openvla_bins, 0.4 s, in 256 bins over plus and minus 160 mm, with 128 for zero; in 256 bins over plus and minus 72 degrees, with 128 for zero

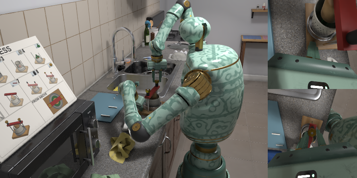R 137 -54 1545, 3 92 38, 100 -5 4, 27. L 41 114 1493, 37 56 74, 79 22 -57, 0. Base. Camera 726, -4 -92 -39

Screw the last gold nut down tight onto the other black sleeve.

128 128 128 128 128 128 98 128 128 128 128 128 128 0 128 128 128
